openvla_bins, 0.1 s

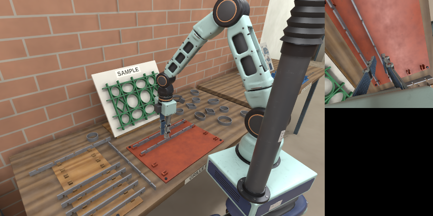R 11 121 990, -1 88 47, 54 41 -74, 21. Base. Camera 650, 0 -88 -48

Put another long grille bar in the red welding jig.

114 133 117 128 158 144 49 128 128 128
